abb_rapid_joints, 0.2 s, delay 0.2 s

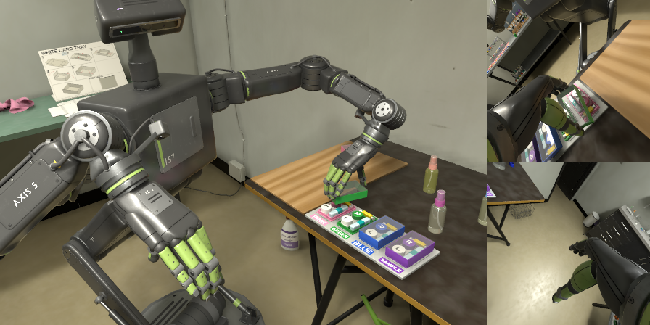R joints 47 75 -12 131 77 -98 43, 381 -328 249, 0 0 -100, 100 0 0, 96, tips 15 -12 123, 21 106 124, 4 106 125, -13 107 122, -28 104 102. L joints 95 51 -106 83 131 -87 -105, 431 255 82, -1 1 -100, 66 75 0, 92, tips 15 7 125, 21 -100 126, 4 -100 125, -13 -100 122, -28 -97 106. Torso joints 300. Base. Camera 709 -628 620, -51 74 -44, 84 53 -8
T_ROB_R: MoveAbsJ [46.7,74.9,-11.9,130.6,77.4,-98.2,42.5], vmax, fine, tool0;
T_ROB_R: g_MoveTo 96.0;
T_ROB_R: Set_thumb [14.9,-12.0,123.1];
T_ROB_R: Set_index [21.1,105.6,124.2];
T_ROB_R: Set_middle [3.9,106.3,125.3];
T_ROB_R: Set_ring [-12.6,106.7,121.6];
T_ROB_R: Set_little [-28.2,104.3,102.2];
T_ROB_L: MoveAbsJ [94.9,50.9,-106.0,82.9,130.8,-87.0,-104.8], vmax, fine, tool0;
T_ROB_L: g_MoveTo 91.6;
T_ROB_L: Set_thumb [15.0,6.5,124.6];
T_ROB_L: Set_index [20.8,-100.2,125.5];
T_ROB_L: Set_middle [3.6,-100.0,125.2];
T_ROB_L: Set_ring [-12.9,-99.7,121.7];
T_ROB_L: Set_little [-27.8,-96.8,106.2];
Set_torso [300.0];
Set_base [0.0,0.0,0.0];

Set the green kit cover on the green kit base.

T_ROB_R: MoveAbsJ [46.7,75.0,-11.9,130.6,77.6,-98.2,42.6], vmax, fine, tool0;
T_ROB_L: MoveAbsJ [91.4,44.5,-104.3,75.8,132.3,-77.7,-94.9], vmax, fine, tool0;
T_ROB_L: g_MoveTo 76.6;
T_ROB_L: Set_thumb [14.3,-4.9,126.5];
T_ROB_L: Set_index [20.8,-96.1,127.4];
T_ROB_L: Set_middle [3.7,-96.6,125.4];
T_ROB_L: Set_ring [-12.7,-97.8,121.7];
Set_base [-0.1,0.0,0.0];
